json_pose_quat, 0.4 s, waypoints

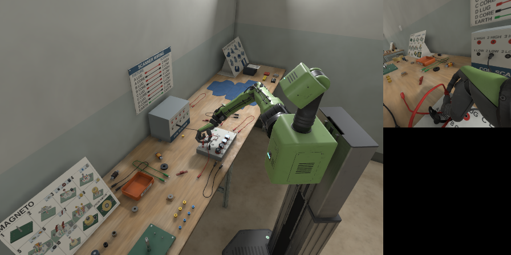R 360 -460 63, 11 68 -73, 99 -11 4, 2, tips 18 34 106, 19 57 108, 7 46 63, -10 44 55. Base. Camera 455 673 1059, -2 -79 -61, -100 3 -1
{"arm": {"position": [0.360, -0.460, 0.063], "rotation": [0.231, -0.687, -0.626, -0.288], "gripper": 0.002, "thumb": [0.018, 0.034, 0.106], "index": [0.019, 0.057, 0.108], "middle": [0.007, 0.046, 0.063], "ring": [-0.010, 0.044, 0.055]}, "base": [0.000, 0.000, 0.000]}

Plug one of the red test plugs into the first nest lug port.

{"arm": {"position": [0.360, -0.461, 0.060], "rotation": [0.229, -0.692, -0.620, -0.290], "gripper": 0.000, "thumb": [0.019, 0.043, 0.102], "index": [0.020, 0.049, 0.103], "middle": [0.007, 0.045, 0.062]}}
